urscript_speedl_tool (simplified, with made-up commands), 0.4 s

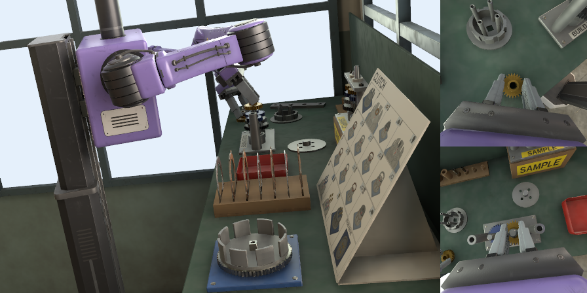R 48 377 1598, 53 85 -5, -9 0 -100, 23. L 19 493 1890, 34 85 -41, -77 0 -64, 38. Base. Camera 1341, -4 30 95, 99 13 0

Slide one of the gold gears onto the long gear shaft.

right: speedl(in_tool([-0.015, 0.000, 0.026, 0.00, 0.00, 0.00]), a=5)
right: rq_move(255)
left: speedl(in_tool([0.000, 0.000, 0.000, 0.00, 0.00, 0.00]), a=5)
left: rq_move(151)
set_base([0.000, 0.000, 0.000])
